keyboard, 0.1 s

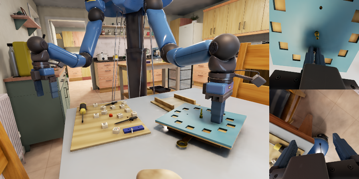R -420 164 651, 0 100 0, -91 0 42, 94. L 258 214 431, 0 100 0, 73 0 68, 7. Base. Camera 267, -1 24 97, 100 5 0

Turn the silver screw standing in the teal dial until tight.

L> e2 x7
